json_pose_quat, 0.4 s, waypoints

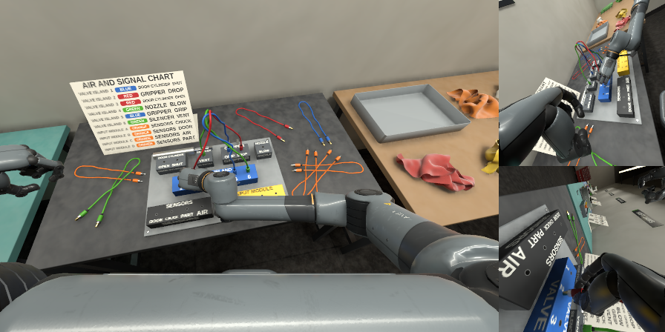R 460 197 98, 60 12 -79, 2 99 16, 5, tips 16 36 123, 24 58 125, 6 57 125, -13 51 121. L 333 473 308, 0 1 -100, -76 65 1, 10, tips 17 -28 108, 26 -65 110, 6 -44 74, -13 -40 67. Base. Head 0 57. Camera 119 -1 715, 54 0 -84, 0 -100 0
{"right": {"position": [0.460, 0.197, 0.098], "rotation": [0.313, 0.032, 0.947, 0.072], "gripper": 0.005, "thumb": [0.016, 0.036, 0.123], "index": [0.024, 0.058, 0.125], "middle": [0.006, 0.057, 0.125], "ring": [-0.013, 0.051, 0.121]}, "left": {"position": [0.333, 0.473, 0.308], "rotation": [0.003, -0.419, 0.908, 0.005], "gripper": 0.010, "thumb": [0.017, -0.028, 0.108], "index": [0.026, -0.065, 0.110], "middle": [0.006, -0.044, 0.074], "ring": [-0.013, -0.040, 0.067]}, "base": [0.000, 0.000, 0.000], "head": [-0.001, 0.999]}

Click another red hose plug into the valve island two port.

{"right": {"position": [0.468, 0.202, 0.095], "rotation": [0.323, 0.033, 0.943, 0.077], "gripper": 0.000, "thumb": [0.025, 0.068, 0.107], "index": [0.022, 0.034, 0.113], "middle": [0.006, 0.044, 0.118]}, "left": {"position": [0.333, 0.474, 0.308], "index": [0.025, -0.065, 0.109], "ring": [-0.013, -0.041, 0.067]}}
